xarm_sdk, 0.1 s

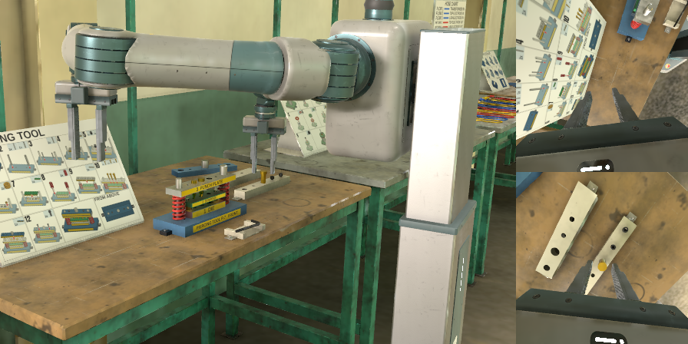R 503 -358 67, 0 0 -100, -96 -28 0, 46. L 614 322 229, 0 0 -100, -96 -28 0, 49. Base. Camera -403 1490 579, 43 -87 -24, -89 -45 3
right.set_servo_cartesian([502.8, -358.4, 67.4, -180.0, 0.0, -73.5])
right.set_gripper_position(308)
left.set_servo_cartesian([614.1, 322.2, 229.5, -180.0, 0.2, -73.5])
left.set_gripper_position(326)
base.move(0.0, 0.0, 0.0)

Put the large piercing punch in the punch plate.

right.set_servo_cartesian([502.7, -358.4, 67.4, -180.0, 0.0, -73.5])
right.set_gripper_position(42)
left.set_servo_cartesian([613.9, 322.0, 229.5, -180.0, 0.2, -73.5])
